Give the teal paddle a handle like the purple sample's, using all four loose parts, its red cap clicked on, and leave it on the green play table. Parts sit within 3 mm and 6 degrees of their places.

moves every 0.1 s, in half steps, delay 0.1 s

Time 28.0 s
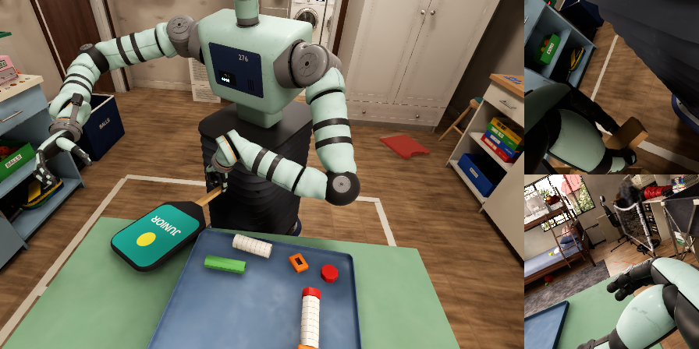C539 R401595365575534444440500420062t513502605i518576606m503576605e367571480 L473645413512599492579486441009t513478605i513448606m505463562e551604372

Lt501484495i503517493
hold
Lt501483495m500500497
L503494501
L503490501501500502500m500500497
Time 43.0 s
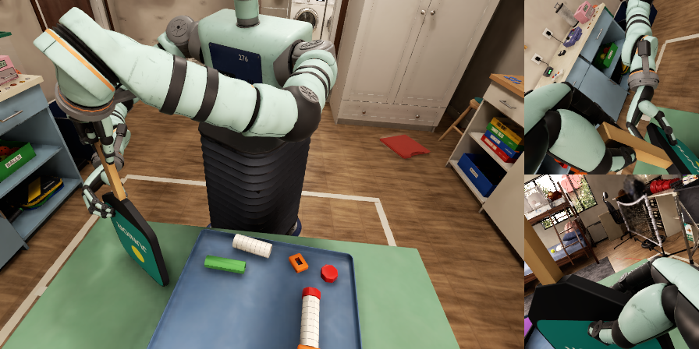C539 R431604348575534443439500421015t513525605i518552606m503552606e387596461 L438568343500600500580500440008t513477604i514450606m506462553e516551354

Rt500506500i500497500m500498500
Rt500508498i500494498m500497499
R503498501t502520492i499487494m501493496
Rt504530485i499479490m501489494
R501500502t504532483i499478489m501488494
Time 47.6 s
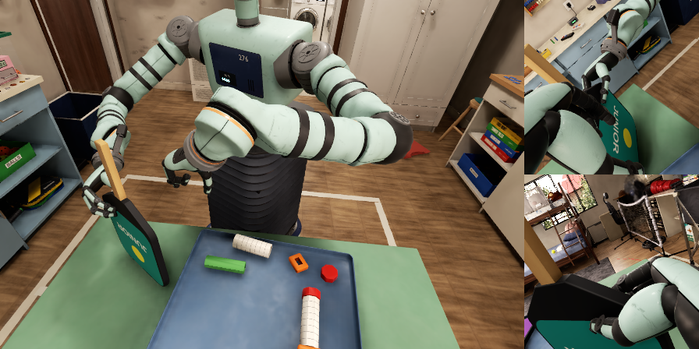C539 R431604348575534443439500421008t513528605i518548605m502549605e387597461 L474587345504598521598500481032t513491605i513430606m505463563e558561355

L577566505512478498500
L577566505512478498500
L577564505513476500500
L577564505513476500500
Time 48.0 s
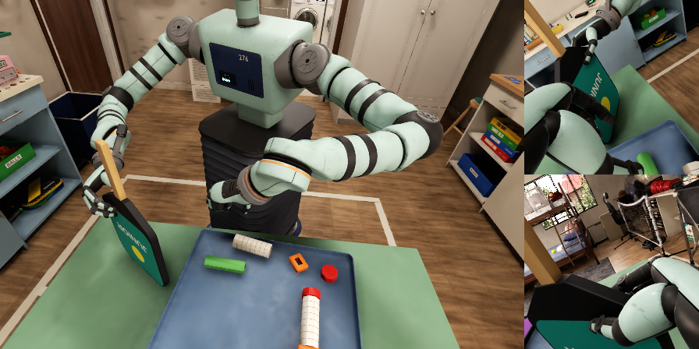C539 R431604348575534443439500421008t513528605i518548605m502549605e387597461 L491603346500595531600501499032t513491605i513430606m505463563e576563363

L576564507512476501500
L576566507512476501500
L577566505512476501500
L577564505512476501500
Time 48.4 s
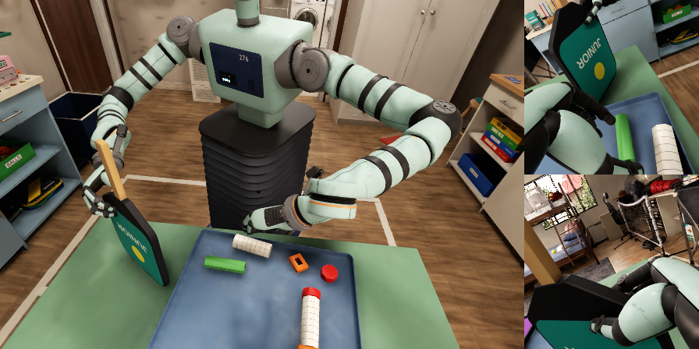C539 R431604348575534443439500421008t513528605i518548605m502549605e387597461 L510619347491591540598501520032t513491605i513430606m505463563e592562376

L578564506513476502500
L574560506511478503500
L565554507508480503500
L548540504507486501500
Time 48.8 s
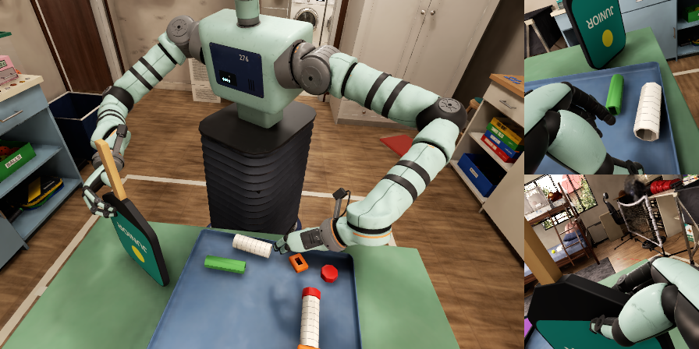C539 R431604348575534443439500421008t513528605i518548605m502549605e387597461 L526633348481587545593501537032t513491605i513430606m505463563e599565384

L531524504504492500500e509524518
L515512503502494499500e507518514
Rt501533483
hold
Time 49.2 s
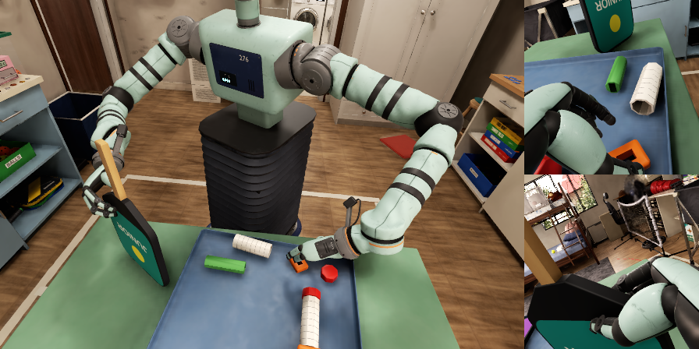C539 R431604348575534443439500421008t513528605i519548605m502549605e387597461 L530637348479586546591500542032t513491605i513430606m505463563e601568387

hold
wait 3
L496498502
hold
hold
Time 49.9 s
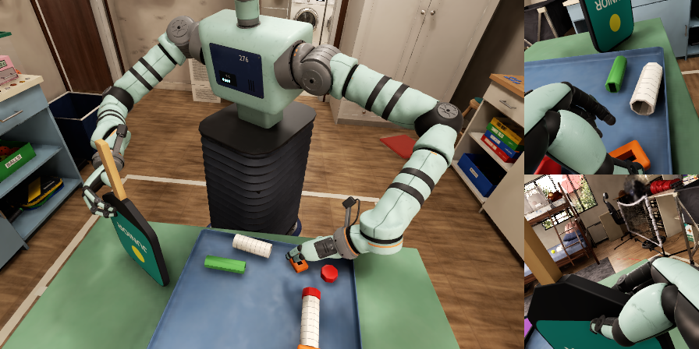C539 R431604348575534443439500421008t513528605i518548605m502549605e387597461 L530637348479586546591500542032t513491605i513430606m505463563e601568387

hold
L501502502
L501508502
L500516500
Ri498477488m502487493 L500522500500498500500
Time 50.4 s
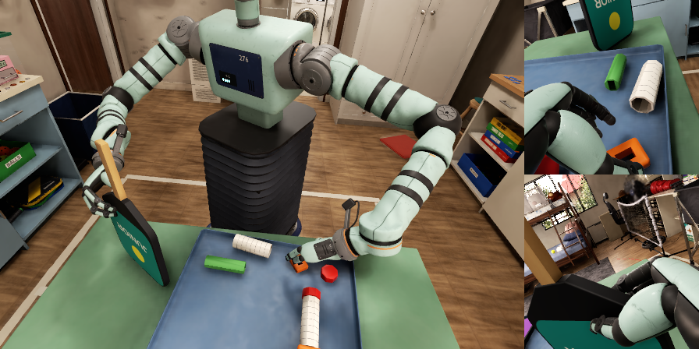C539 R431604348575534443439500421008t513528605i518548605m502549605e387597461 L530640348479586546591500542032t513491605i513430606m505463563e601570387

L499524503
L499522503
L501518502
Ri499478489m501488494 L500512500
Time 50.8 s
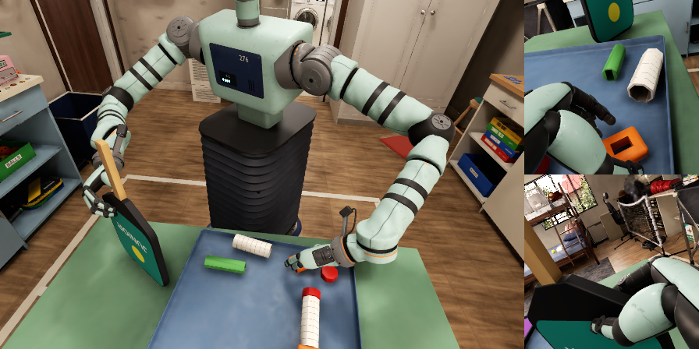C539 R431604348575534443439500421008t513528604i517548605m503549605e387597461 L530645348478586546591500542032t513491605i513430606m505463563e600575388

L498506501
L499502503
hold
L501498502
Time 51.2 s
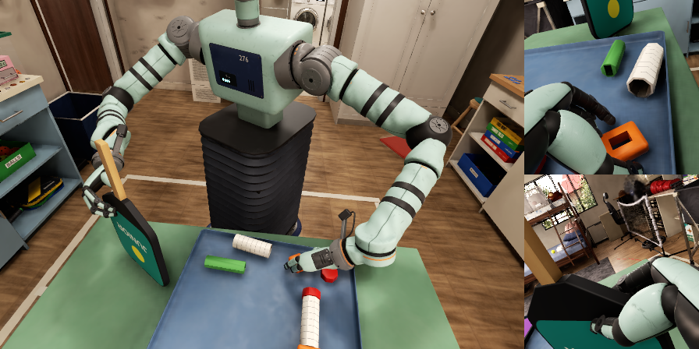C539 R431604348575534443439500421008t513528604i518548605m503549605e387597461 L530647348479586546591500542032t513491605i513430606m505463563e599576388

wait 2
Lt500498500i500502500
Lt500495500i500504500
hold
Lt500496500i500505500
Lt500496500i500505500
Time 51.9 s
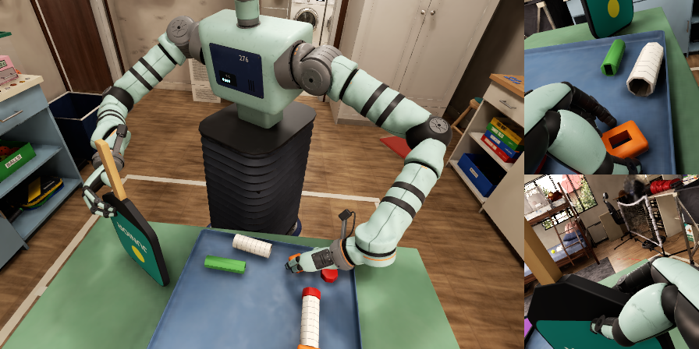C539 R431604348575534443439500421008t513528604i518548605m503549605e387597461 L530647348479586546591500542026t513487605i513434606m505463563e599576388

Lt500496500i500506500
Lt500496500i500506500
Lt500496500i500506500
Lt500499499i500503499
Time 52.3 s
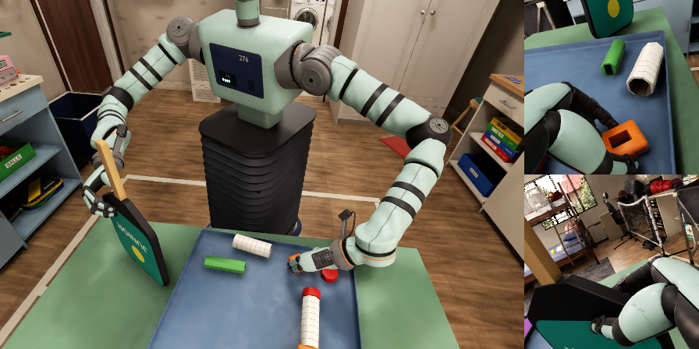C539 R431604348575534443439500421008t513528604i518548605m503549605e387597461 L530647348479586546591500542020t513484605i513440606m505463562e599576388

Lt500494499i501507498m500500499
Lt500488498i501512497m500500497
Lt501485497i502513497
L499494503m500500497
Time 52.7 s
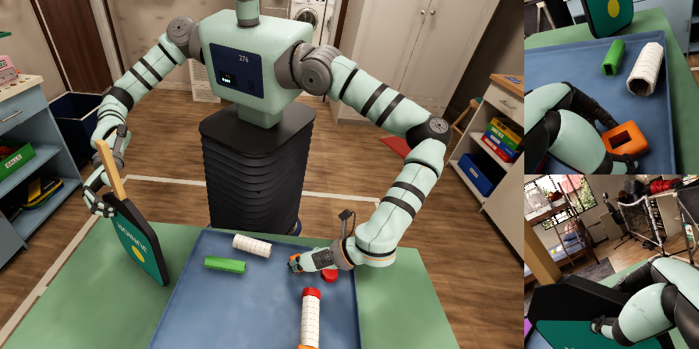C539 R431604348575534443439500421008t513528604i518548605m503549605e387597461 L530647348479586546591500542018t513483605i513441605m505463561e599576388

L499486503t501485497i501514497m500500497
L496474502500498500500t501486497
L487456500500496500500i501514496m500500497
L475438500500494500500
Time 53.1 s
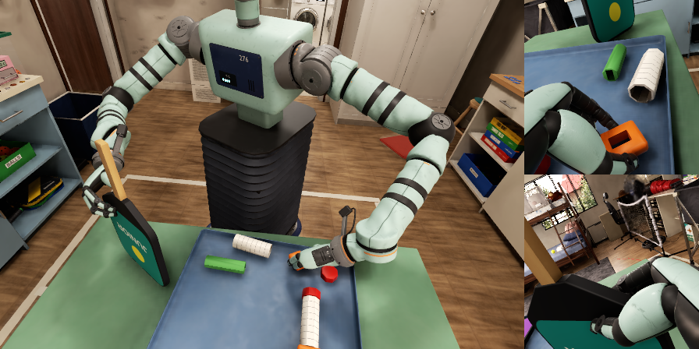C539 R431604348575534443439500421008t513528604i518548605m503549605e387597461 L529641348478586545590500544018t513483604i512441605m505463557e600572387

L457426500500494500500
L444422500500492500500m500500498
L437420497501490502500e487446475
L433420497501488502500
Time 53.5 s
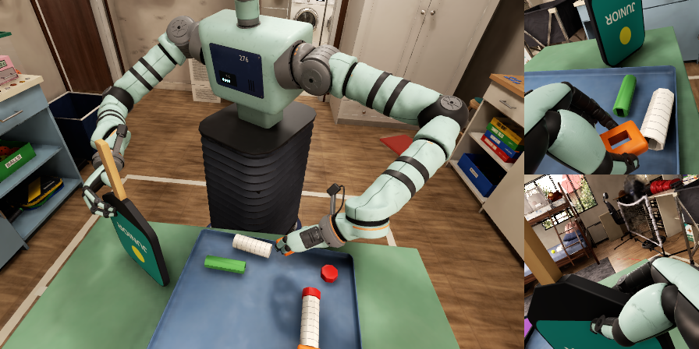C539 R431604348575534443439500421008t513528604i518548605m503549605e387597461 L519627347476587544587500548018t513483604i512442605m505463555e600563384

L434422499500490500500m500499498
L434422499501490502500
L433422497501490502500
L433422497498488501500
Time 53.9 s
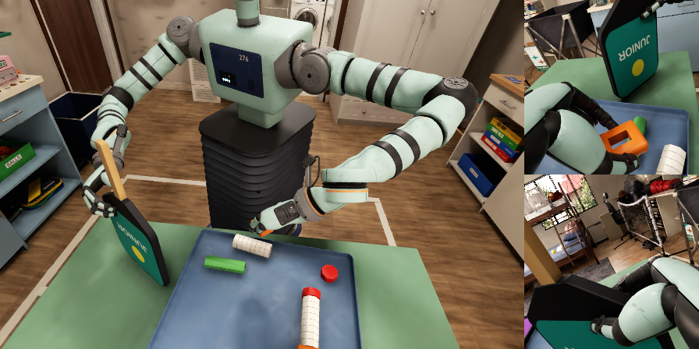C539 R431604348575534443439500421008t513528604i518548605m503549605e387597461 L504610346472586542583499555018t513483604i512442605m505462553e595552379

L431420498498488501500
L432420500501490502500
L434422499501490502500
L433422497501488502500
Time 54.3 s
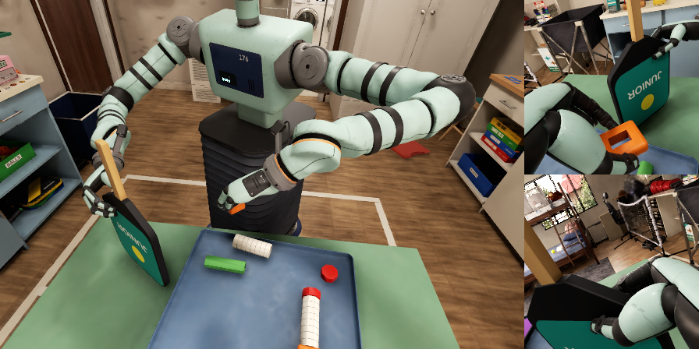C539 R431604348575534443439500421008t513528604i518548605m503549605e387597461 L489593346469586540579500562018t513483604i512442605m505462552e589549373

L433422497499488503500
L432422500498490501500
L432422500500490500500
L431422498501488502500
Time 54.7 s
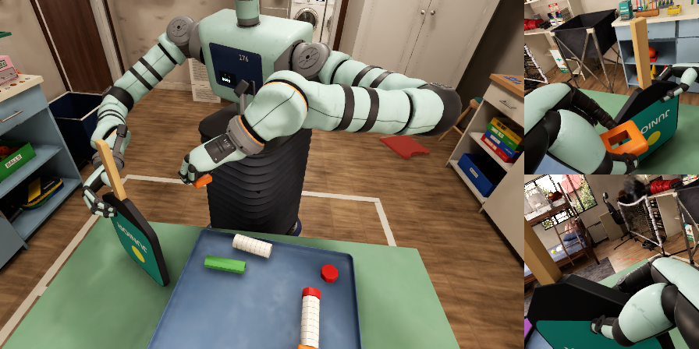C539 R431604348575534443439500421008t513528604i518548605m503549605e387597461 L472574344466586537572500569018t513483604i512442605m505462552e575550362

L431422498499488503500
L432424500498490501500
L428438500498490501500
L422452498498490501500
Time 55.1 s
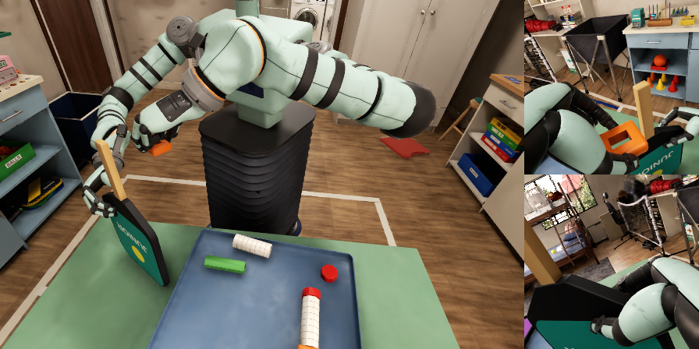C539 R431604348575534443439500421008t513528604i518548605m503549605e387597461 L456559344462586534567500575018t513483604i512442605m505462552e558547355

L424472497500490500500
L428488497501490502500
L447496498499494503500
L470498500498496501500
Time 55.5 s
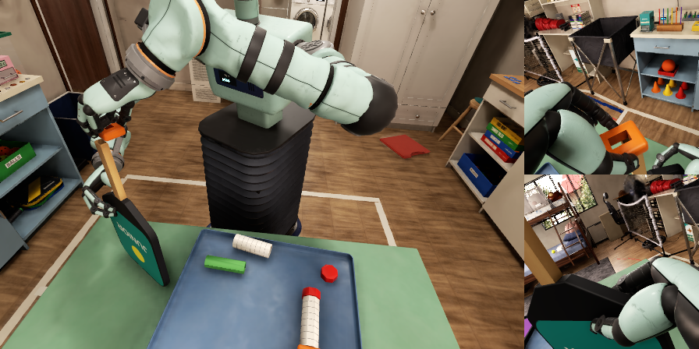C539 R431604348575534443439500421008t513528605i518548605m503549605e387597461 L440555343460586532562500578018t513483604i512442605m505462552e542545352

L488500502
hold
hold
hold
hold
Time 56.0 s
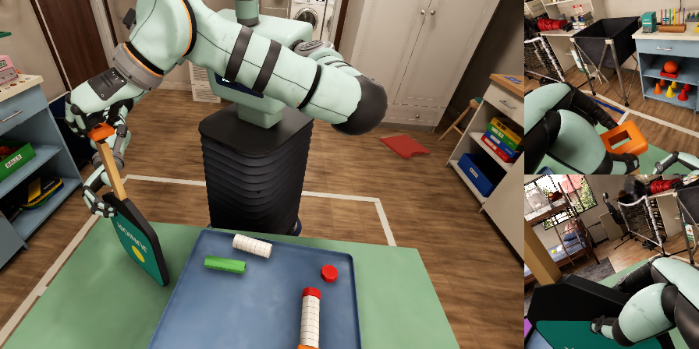C539 R431604348575534443439500421008t513528605i518548605m503549605e387597461 L439555343460586531561500579018t513483604i512442605m505462552e540545352

hold
L502498499
hold
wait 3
L501500502
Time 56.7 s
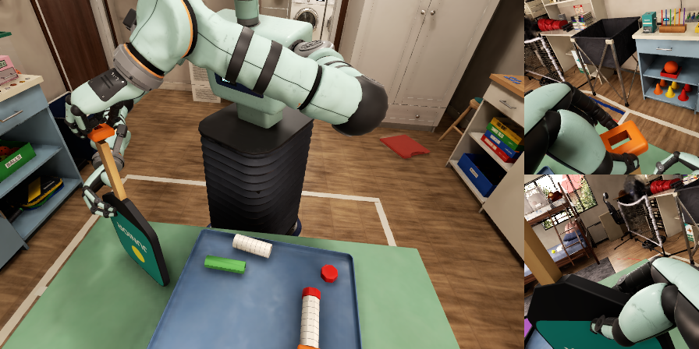C539 R431604348575534443439500421008t513528605i518548605m503549605e387597461 L439556342460586531561500579018t513483604i512442605m505462552e541545352

L499504503
L499506503
L499508503
L499508503499500498500
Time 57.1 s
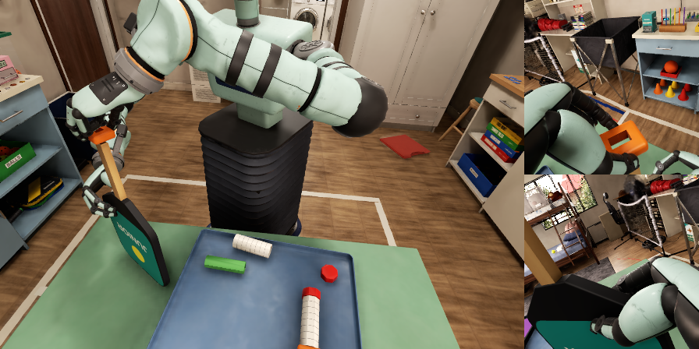C539 R431604348575534443439500421008t513528605i518548605m503549605e387597461 L439557343460586531561500579018t513483604i512442605m505462552e541546352

L499506503
L501506502
L501508502
L501508502
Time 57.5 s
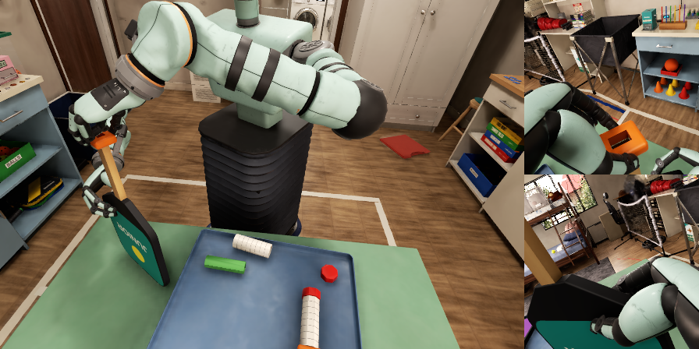C539 R431604348575534443439500421008t513528605i518548605m503549605e387597461 L439559343461587530561500579018t513483604i512442605m505462552e541546352

L499506503
L500504500
Rt502533483i499477488 L500502500
hold
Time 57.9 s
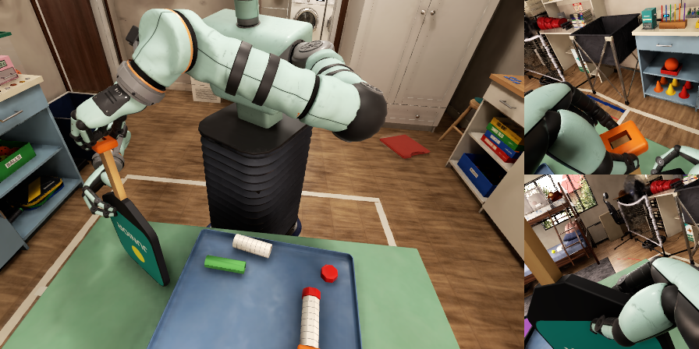C539 R431604348575534443439500421008t513528604i518548605m503549605e387597461 L439561342461587530561500579018t513483604i512442605m505462552e541548352

hold
Ri500478489 L499502503
L499510503
L501520502
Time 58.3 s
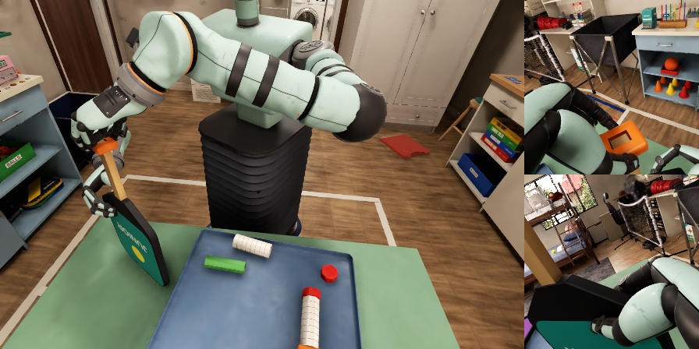C539 R431604348575534443439500421008t513528604i517548605m503549605e387597461 L439562343461587530561500579018t513483604i512442605m505462552e541548352

L501530502
L501538502
L499542503
L499546503502502499500
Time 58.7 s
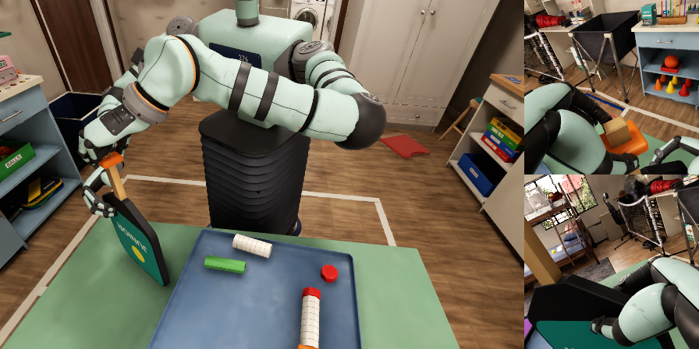C539 R431604348575534443439500421008t513528604i517548605m503549605e387597461 L439570342461587530561500579018t513483604i512442605m505462552e542552352

L499546503
L499546503500500500500
L501544502t500486497
L501540502
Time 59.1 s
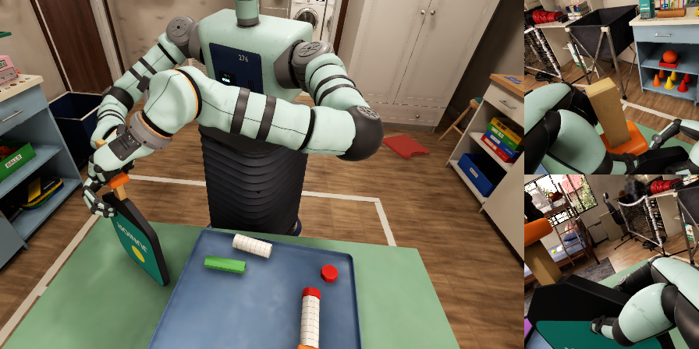C539 R431604348575534443439500421008t513528604i517548605m503549605e387597461 L439581343461587531562499579018t513483604i512442605m505462552e543557352

L499536503
L499528503
L499518503
L499510503
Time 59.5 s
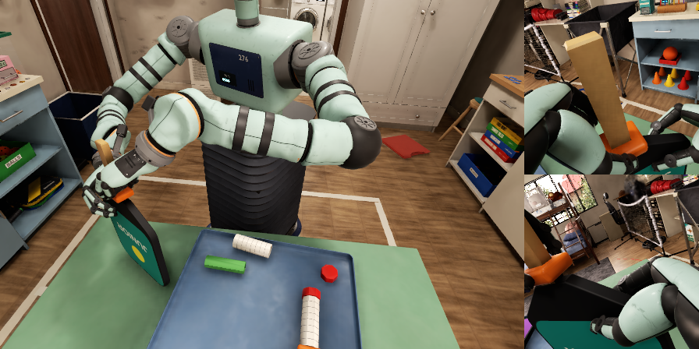C539 R431604348575534443439500421008t513528604i517548605m503549605e387597461 L439588343461587531562499579018t512483604i512441605m505462552e544562353

L501504502
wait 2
Lt501489498i502510498
Lt500496499i500504499
Lt500501500i500499500
Lt500501500i500499500
Lt500502500i500498500
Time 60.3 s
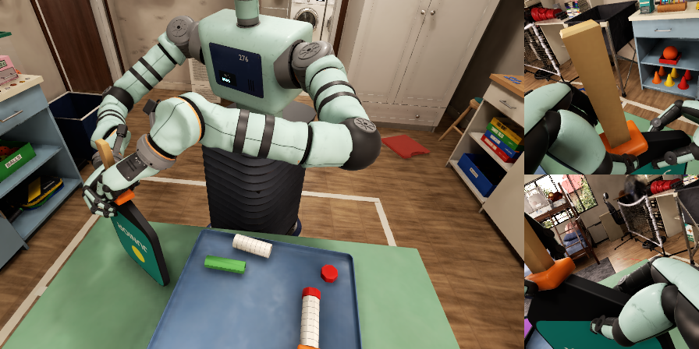C539 R431604348575534443439500421008t513528604i517548605m503549605e387597461 L439589343461587531562499579021t512484604i512440605m505462552e544563353

Lt500502500i500498500
Lt500506500i500494500m500500502
Li500493500m500501505
Lm500500505
Lm500500505
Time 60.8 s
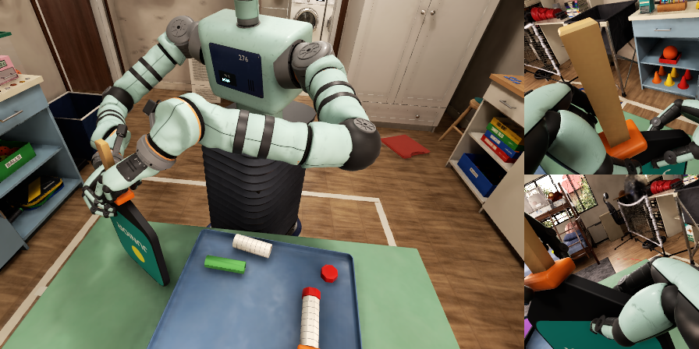C539 R431604348575534443439500421008t513528604i517548605m503549605e387597461 L439589343461587531562499579030t512490604i512432605m505463557e544563353

Lm500500505
Lm500501504
Lm500501503
L504488498499500498500
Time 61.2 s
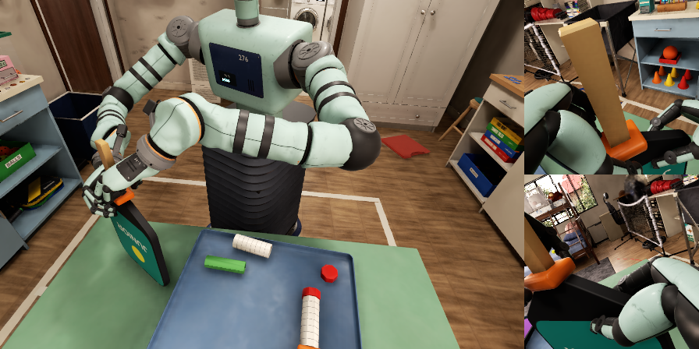C539 R431604348575534443439500421008t513528604i517548605m503549605e387597461 L439589343461587531562499579030t512490604i512432605m505463561e544563353

L509478495498498496500
L522470495494496494500
L538466496492494489500
L553470502488490481500
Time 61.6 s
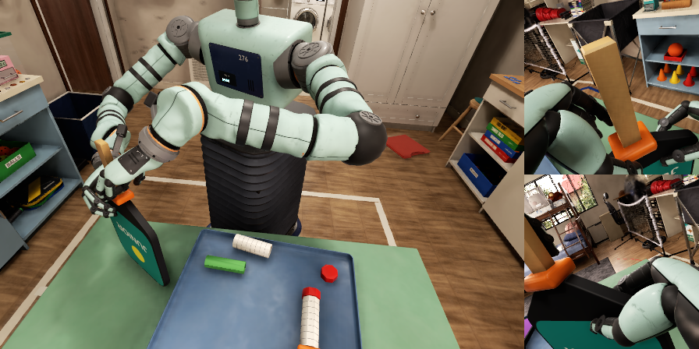C539 R431604348575534443439500421008t513528604i517548605m503549605e387597461 L442585341464589528560499580030t512490604i512432605m505464562e545560352

L560484507485486476500
L560504511483486473500
L554526512482486471500
L544546511485484472500
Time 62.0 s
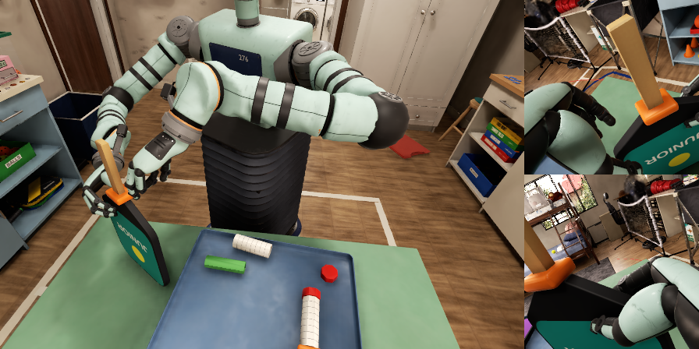C539 R431604348575534443439500421008t513528604i517548605m503549605e387597461 L456584342478597514551500586030t512490604i512431605m505464562e552552353

L534562509487484471500
L530570509486486469500
L529572507486486469500
L529572507486484469500
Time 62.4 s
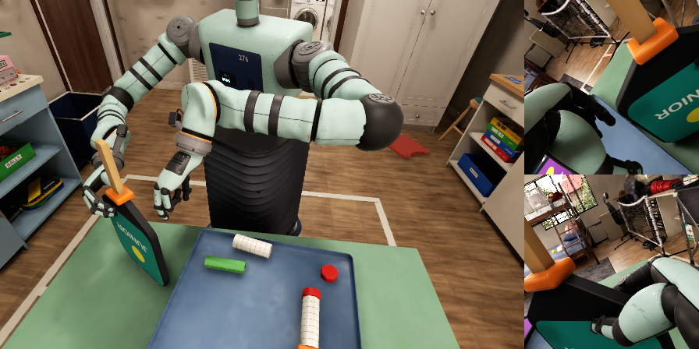C539 R431604348575534443439500421008t513528604i517548605m503549605e387597461 L465601343502600500539499592030t512490604i512431605m505464562e548553352

L527572508489484470500
L527572508490486469500
L527574508490486469500
L527574508490484469500
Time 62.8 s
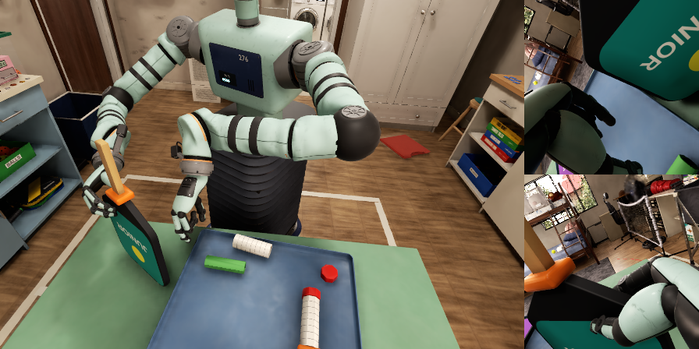C539 R431604348575534443439500421008t513528604i517548605m503549605e387597461 L471616344522597494530499595030t512490604i512431605m505464562e542557352

L529572507492484468500
L526564507494486472500
L521554505494490476500
L514538504496492484500
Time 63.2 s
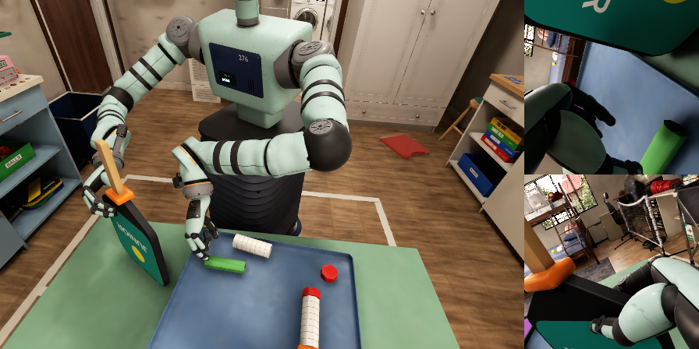C539 R431604348575534443439500421008t513528604i517548605m503549605e387597461 L478631345544589492519499598030t512490604i512431605m505464562e532564353

L509522504498496492500
L505508502500498496500
hold
hold
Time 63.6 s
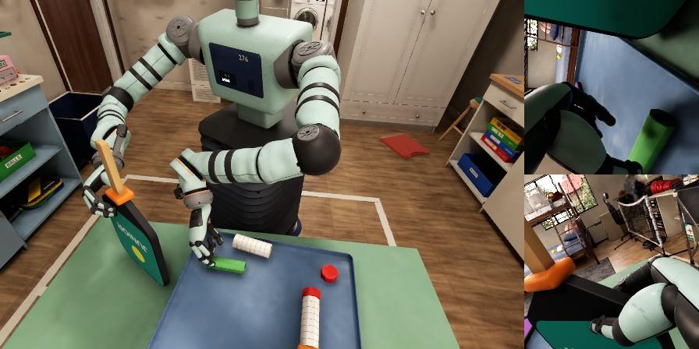C539 R431604348575534443439500421008t513528604i517548605m503549605e387597461 L480636345550586493515499599030t512490604i512431605m505464562e528567353

L501504502t500497500i500502500
L501510502t501496500i501504500
L501518502498500501500t500498500i500502500
L501524502t500496500i500504500
